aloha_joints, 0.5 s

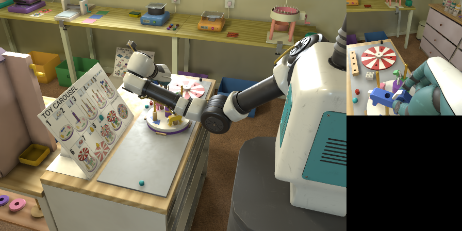R joints 37 12 69 -42 -105 122, 517 -475 1048, 34 -37 -87, -67 -74 6, 5, tips 17 32 124, 17 58 126, 7 45 63, -10 43 56, -22 42 51. Torso joints 449. Base. Camera 150 540 1652, 23 -78 -58, -96 -28 0
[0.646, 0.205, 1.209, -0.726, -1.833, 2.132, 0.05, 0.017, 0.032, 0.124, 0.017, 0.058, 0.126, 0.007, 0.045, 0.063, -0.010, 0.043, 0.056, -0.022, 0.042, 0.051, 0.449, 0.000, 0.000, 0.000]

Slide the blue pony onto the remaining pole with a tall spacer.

[0.686, 0.209, 1.068, -0.713, -1.837, 2.262, 0.00, 0.018, 0.047, 0.119, 0.019, 0.043, 0.121, 0.007, 0.045, 0.063, -0.010, 0.043, 0.056, -0.022, 0.042, 0.051, 0.449, 0.000, 0.000, 0.000]
